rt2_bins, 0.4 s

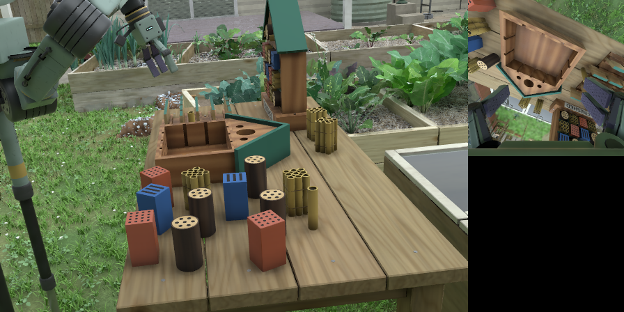R 562 94 242, 37 -7 -93, -34 92 -21, 120. Base. Camera 638 -1190 505, 6 93 -37, 99 -9 -7

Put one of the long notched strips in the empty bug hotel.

0 153 200 117 126 106 149 0 128 128 128
